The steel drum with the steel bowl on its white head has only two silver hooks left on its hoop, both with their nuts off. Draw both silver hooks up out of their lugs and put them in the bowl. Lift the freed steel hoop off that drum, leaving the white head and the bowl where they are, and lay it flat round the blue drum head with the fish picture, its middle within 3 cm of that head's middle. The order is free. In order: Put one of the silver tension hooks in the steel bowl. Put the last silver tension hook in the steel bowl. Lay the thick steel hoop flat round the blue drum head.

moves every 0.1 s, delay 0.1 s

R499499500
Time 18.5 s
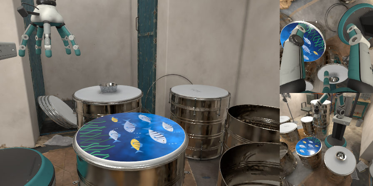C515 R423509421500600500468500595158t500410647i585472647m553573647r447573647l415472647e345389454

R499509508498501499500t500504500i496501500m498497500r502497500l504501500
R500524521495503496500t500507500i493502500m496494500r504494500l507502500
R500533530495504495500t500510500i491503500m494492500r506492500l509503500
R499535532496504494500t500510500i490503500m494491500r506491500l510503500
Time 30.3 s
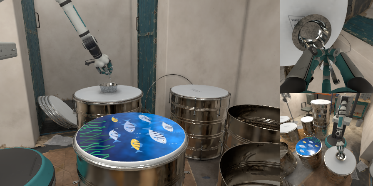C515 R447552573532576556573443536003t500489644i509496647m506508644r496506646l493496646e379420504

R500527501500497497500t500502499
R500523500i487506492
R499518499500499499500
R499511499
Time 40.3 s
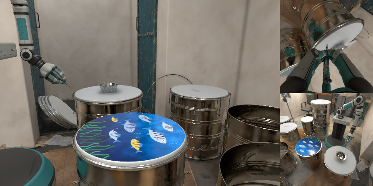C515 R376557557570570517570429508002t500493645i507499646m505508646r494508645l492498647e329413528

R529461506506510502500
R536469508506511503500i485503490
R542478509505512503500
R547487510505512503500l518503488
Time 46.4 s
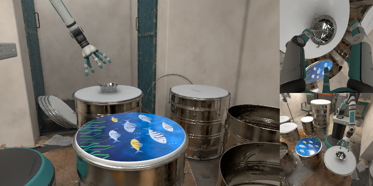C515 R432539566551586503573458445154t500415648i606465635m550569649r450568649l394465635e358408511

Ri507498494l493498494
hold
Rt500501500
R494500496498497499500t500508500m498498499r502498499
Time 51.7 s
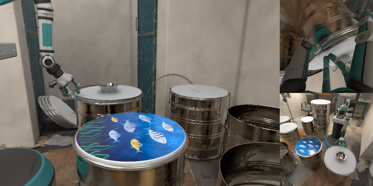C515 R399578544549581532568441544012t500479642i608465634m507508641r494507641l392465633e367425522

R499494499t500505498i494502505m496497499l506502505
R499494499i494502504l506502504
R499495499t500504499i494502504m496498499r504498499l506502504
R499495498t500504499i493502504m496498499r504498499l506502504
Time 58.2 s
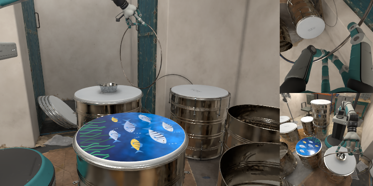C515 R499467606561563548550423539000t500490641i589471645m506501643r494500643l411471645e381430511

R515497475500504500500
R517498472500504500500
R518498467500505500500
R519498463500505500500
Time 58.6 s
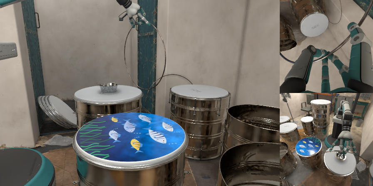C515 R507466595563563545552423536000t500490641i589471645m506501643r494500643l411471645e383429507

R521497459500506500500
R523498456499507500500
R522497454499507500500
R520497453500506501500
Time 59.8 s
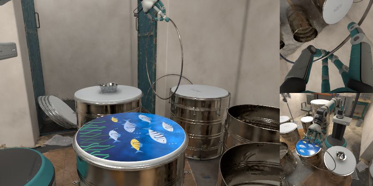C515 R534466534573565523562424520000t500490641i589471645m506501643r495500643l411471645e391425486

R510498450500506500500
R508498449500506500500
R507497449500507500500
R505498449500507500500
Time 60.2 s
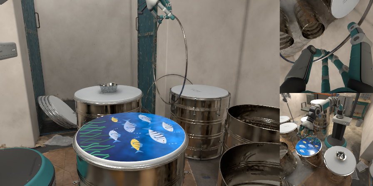C515 R538466511574565516564424514000t500490641i589471645m506501643r495500643l411471645e392423478

R504499449500507501500
R502498448500507501500
R500498449500507500500
R498498449499507500500m491496496
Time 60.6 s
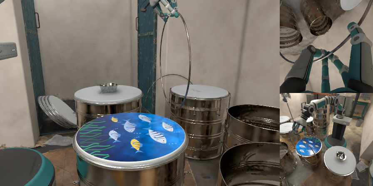C515 R541467488575566509565425507000t500490641i589471645m506501643r495500643l411471645e392421471

R496500449499507501500
R494500449500507501500
R492500450500507500500r509495495
R489500452500507500500t500506497m491496495
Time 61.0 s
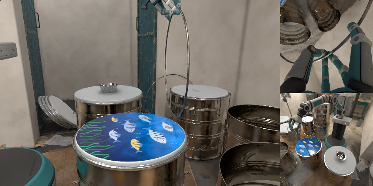C515 R539467465575566500566425500000t500490642i588471645m506500643r494500643l411471645e390418464

R488501455500506500500
R487500459500505500500m491495494
R486501464500505501500t500507496
R487500468500505501500
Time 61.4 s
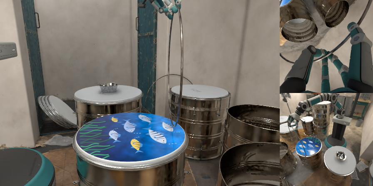C515 R534469446575566494566425494000t500489642i588471645m506500643r494500644l411471645e386414458

R488501474500504500500r510495494
R488501478500504500500
R489500482
R491499485500502500500
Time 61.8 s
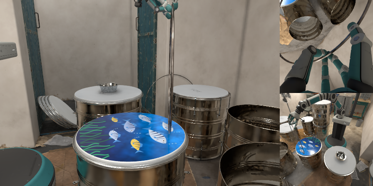C515 R530470434574567490566426490000t500490642i588471645m506500643r495499644l411471645e383412455

R493499490
R494499494500501501500
R495502497
R494504500
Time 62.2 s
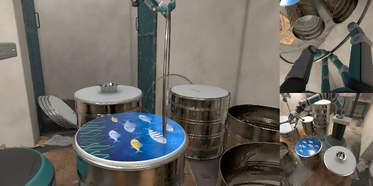C515 R527471430573567488566426489000t500490642i588471645m506500643r495499644l411471645e382411454

R489503502
R483499503
R477500504
R473501504
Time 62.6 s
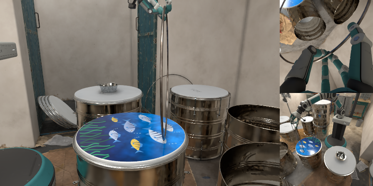C515 R522473431573567488566426489000t500490642i589471645m506500643r495499644l411471645e377406455

R470502505
R469502505
R471502505
R473501504
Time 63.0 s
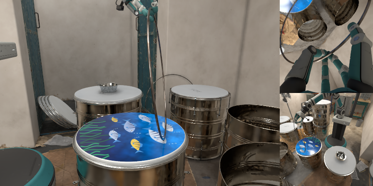C515 R509474433573567488566426489000t500490642i589471645m506500643r495499644l411471645e367398456

R477500503
R483499502
R490499501
hold
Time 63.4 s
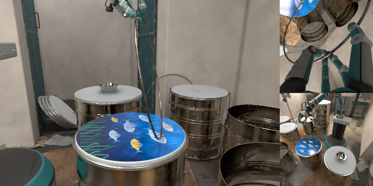C515 R501475434573567488566426489000t500490642i589471645m506500643r495499644l411471645e361395457

R499498500
hold
hold
hold
hold
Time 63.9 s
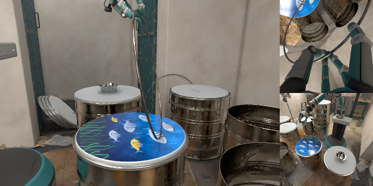C515 R500475434573567488567426489000t500490642i589471645m506500643r495499644l411471645e361395457

R499498501
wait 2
R498498500
hold
R494499500
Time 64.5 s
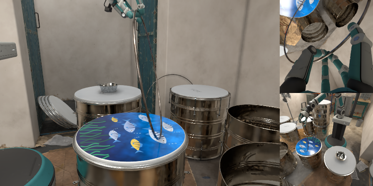C515 R500475435573567488567426489000t500490642i589471645m506500643r495499644l411471645e361395457

R487501502500500501500
R480503503500500503500
R474504504501500505500
R468507505501500506500
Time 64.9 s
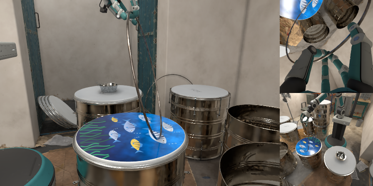C515 R492477436570570489570429489000t500490642i589471645m506500643r495499644l411471645e356393458

R463510506501500506500
R460513506501500507500
R459516506501500508500
R458519506502500508500t500494503i524492484m498506502r502506502l477492484
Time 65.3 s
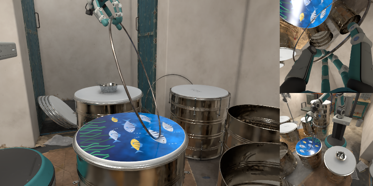C515 R475483439563577490576436488000t500490642i589471645m506500643r495499644l411471645e346389460

R459520507502500508500t500499501i521493487m495502499r505501499l480493487
R460522506501500508500t500506497i512496493m492497496r508496495l489496493
R462525506501500508500t500512493i495502504m490492492r510492492l505502504
R470521505501500507500t500510494i494502505m490493493l506502505
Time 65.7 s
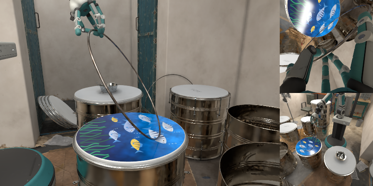C515 R457494442554584491583446487000t500489643i605466635m506501644r495501644l395466636e339387461

R485509502i494502504l506502504
Rt500508495i494502504l506502504
Ri494502504l504501503
R499499500t500504498i493502504m493497497r507497496l507502504
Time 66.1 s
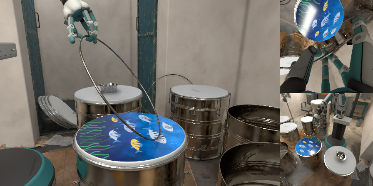C515 R454497442551586492585449487000t500490643i598468641m506501644r495501644l402468641e338387461

Rt500497501i493502504m497502500r503501500l507502504
Rt500496502i496501502m498503501r502503501l500500499
Rt500496502i519494486m499504501r501504501l481494486
R500499499t500504499i517495488m496499498r504499498l483495488
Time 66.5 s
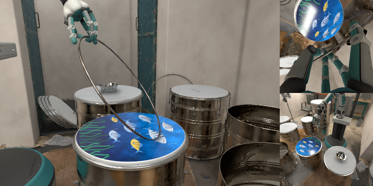C515 R453497442551586492585449487004t500485645i595469642m507504645r494503646l402468641e338387461

Rt500511494i509497494m492493494r508493493l493498495
Rt500514492i494502504m491491492r509491492l504501503
Ri494502505l506502505
Rt500508495i494502504m492494494r508494494l506502504
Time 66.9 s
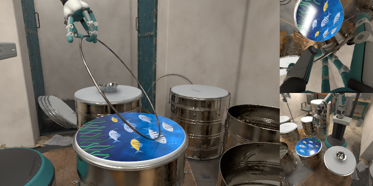C515 R454497442551586492585449487000t500490643i602467638m506501644r494501644l396466637e338387461

Rt500502499i494502504m496499498r504499498l506502504
R497500500t500496502i493502504m500503501r501503501l506502504
R491505501500500501500i493502504l506502503
R485510502t500499500i499500501m499502500r502501500l502501501
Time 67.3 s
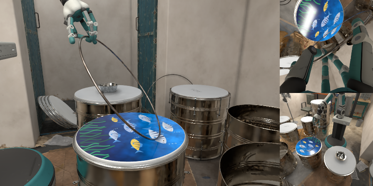C515 R452498443550586492585449487003t500486645i595469642m507503645r494503645l403468641e337387461

R480515503501500501500t500507496i502499499m495496496r505496496l499500499
R476519503t500513492i501500499m491491492r508491492l499500500
R472524504i498501501r508492493l503501502
R470529504i496501502m492494494l505502503
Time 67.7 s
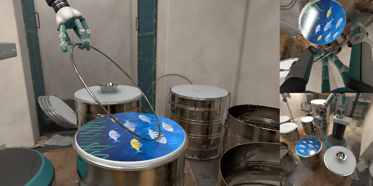C515 R442507444550586492585450486000t500490643i595469642m506501643r494500643l403469642e334386462

R471533504500500502500t500504497i493502503m495498497r505497497l507502504
R473536504500500503500t500498501i493502503m499502501r501502501l507502503
R476539504501500503500t500496502i497501502m500504502r500503501l503501501
R483541502t500498501i505499498m499502501r501502501l496498497
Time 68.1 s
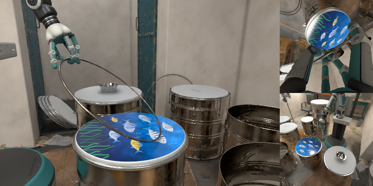C515 R430523446547588493587453486003t500487644i589471645m507502644r493502644l411471645e339387461

R496542499500500500500t500506497i508498496m496497497r505497497l492497496
R506544499500500498500t500514492i505499497m492492493r508492493l495498497
R510545498500500494500i499500500m492492493r508492493l500501500
R509543498499500493500i496501502m493494494l504501502
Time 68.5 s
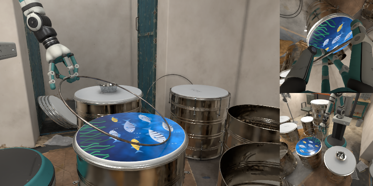C515 R431543446550586492585449486000t500490643i595469642m506501643r494500644l406469642e361395457

R506540499499500494500t500504498i493502503m496497498r505497497l507502503
R504537499499500495500t500498501i493502503m499502501r501502500l507502503
R501532499499500496500t500496502i498501501m500504502r500503502l502501501
R501525499499500497500t500498501i506498498m499502501r501502501l494498497
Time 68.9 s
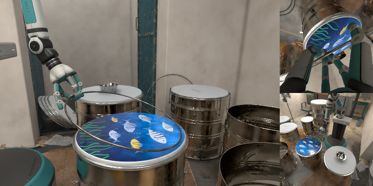C515 R434560445556582491581443487003t500487645i588471645m507502644r493502644l412471645e380409454

R500519500500500498500t500506497i509497496m496497497r505497497l491497496
R500512500t500514492i505498498m492491493r508491492l495498498
R499505499500500499500i499500500l501500500
Rm493494494r507494494l504502502
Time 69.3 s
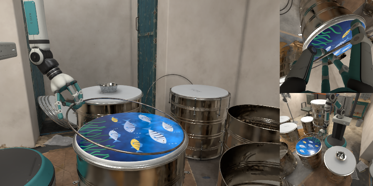C515 R434567445558581491580441487000t500489643i595469642m506500643r494500643l405469642e386415453

Rt500505497i494502503m496498497r505498497l507502503
Rt500498501i493502503m500503501r501502501l507502503
R500501501t500496502i497501502m501504502r500504502l502501501
R502508503500499500500t500498501i505499498m500502501r501502501l494498497
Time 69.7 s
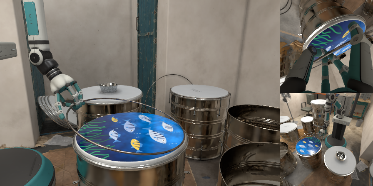C515 R434567446558581491580441487003t500486645i588471645m507503644r493502644l412471645e386415453

R504513505500498500500t500507496i508497496m496497497r504497497l491497496
R505515506500498500500t500514492i505499497m492492493r508492493l494498497
R504515506t500514492i500500499m492492493l501500500
R503515505500499500500t500509494i497501501l504501502
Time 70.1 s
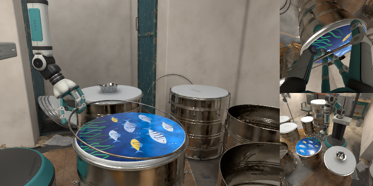C515 R436574448558581492580441489000t500490643i594469642m506501643r494501643l405469642e392422454

R502515503500499500500t500507495i494502503m494495495r506495495l506502503
R500515502500499500500t500501499i493502503m498500499r502500499l507502503
R499515501t500496502i494502503m501504502r499504502l506502503
R498514501i502499499l498500499
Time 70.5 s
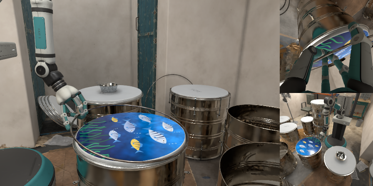C515 R437581449558581492580441490002t500488644i588472645m507502644r494501644l412471645e396429454

R498514501t500502499i509497496m498500499r502500499l491497496
R498513500t500511494m494494495r506494495l491497496
R498510500t500514492i503499499m492491493r508491493l497499498
R498505500i497501501l502501501
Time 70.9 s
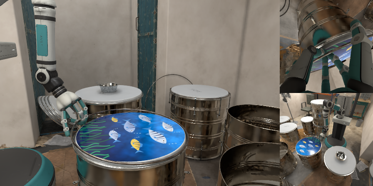C515 R436587449558581493580441490000t500490643i596469642m506501643r494501643l405469642e400435454

Rt500508495i495502502m494495496r506495495l505502502
Rt500501499i493502503m498500500r503500499l507502503
Rt500496502i493502503m501504502r500504502l507502503
Ri501500500l499500500
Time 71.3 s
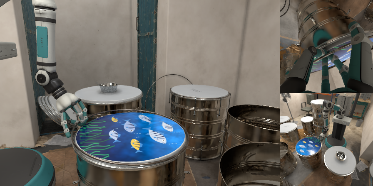C515 R436588449558581493580441490001t500488644i589471645m507502644r494501644l412471645e400435454

Rt500503498i508498496m497499499r503500499l492497496
Rt500511493i508497496m493493494r506494494l492497496
Rt500514492i503499499m492491493r508492493l497499499
Ri498501501r507493494l502501501
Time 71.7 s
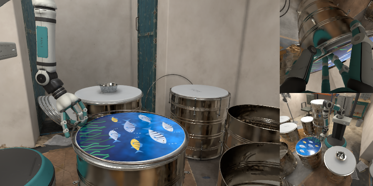C515 R436588449558581493580441490000t500490643i595469642m506501643r494501643l405469642e400435454

Ri496501502l504502502
Rt500502498i493502503m497499498r503499498l507502503
Rt500496502i493502503m501504502r500504502l507502503
Ri499500500l500500501
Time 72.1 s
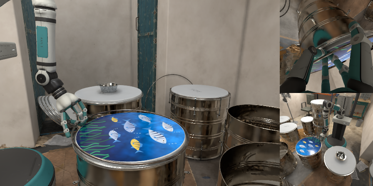C515 R436588449558581493580441490001t500488644i589471645m507501644r494501644l411471645e400435454

Rt500503499i507498497m497499499r503499499l493498497
Rt500511493m493493494r506493494
Rt500514492i503499499m492491493r507492493l498499498
Ri498501501l501500500
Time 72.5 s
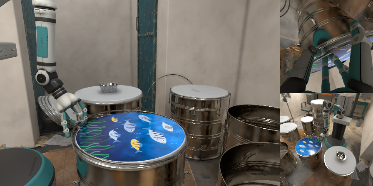C515 R436588449558581493580441490000t500489643i595469643m506501643r494501643l406469643e400435454

Rt500507496i496501502m495497496r505497496l505502502
Rt500500499i493502503m499501500r502501500l507502503
Rt500496502i496501502m501504502r499504502l505502503
Ri502499499l497499499
